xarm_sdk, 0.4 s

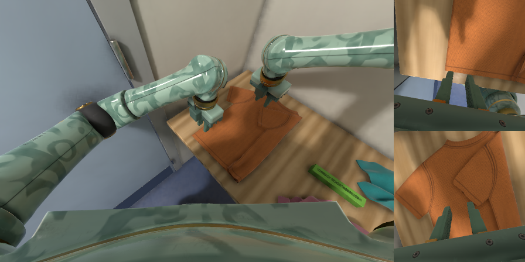R 512 -263 110, 15 -21 -96, -81 -59 0, 30. L 416 -33 95, -1 0 -100, -81 -59 1, 24. Base. Camera 151 -1 513, 50 -2 -87, -3 -100 0
right.set_servo_cartesian([512.0, -262.5, 110.1, 179.8, -15.3, -53.7])
right.set_gripper_position(232)
left.set_servo_cartesian([415.9, -32.7, 94.8, 179.5, 0.2, -54.0])
left.set_gripper_position(186)
base.move(0.0, 0.0, 0.0)

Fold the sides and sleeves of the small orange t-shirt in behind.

right.set_servo_cartesian([511.2, -263.5, 110.3, 179.9, -15.3, -53.8])
left.set_servo_cartesian([415.2, -33.6, 95.1, 179.7, 0.3, -54.0])
base.move(2.0, 0.1, 2.5)
